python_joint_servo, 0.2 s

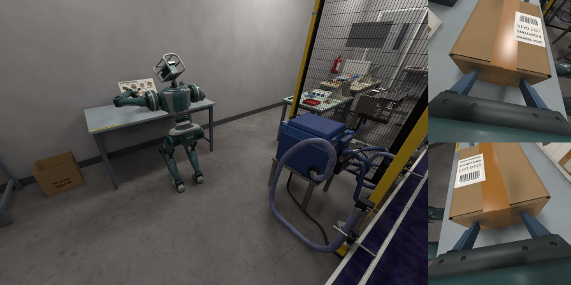R joints 58 39 -40 83 -78 86 -55, 529 -147 856, 1 75 -66, 100 -1 0, 90. L joints 84 49 -83 82 -51 68 -66, 530 150 855, 0 -75 -66, -100 1 0, 90. Torso joints 231. Base. Camera -1541 616 1503, 71 -48 -51, -56 -83 0
right.servo_j([1.011, 0.688, -0.696, 1.454, -1.353, 1.500, -0.963])
right.gripper.move(0.090)
left.servo_j([1.462, 0.860, -1.446, 1.434, -0.890, 1.181, -1.158])
left.gripper.move(0.090)
torso.move(0.231)
base.move(0.000, 0.000, 0.000)

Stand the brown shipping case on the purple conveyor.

right.servo_j([1.044, 0.675, -0.689, 1.467, -1.333, 1.508, -0.927])
left.servo_j([1.513, 0.858, -1.462, 1.454, -0.859, 1.169, -1.126])
torso.move(0.230)
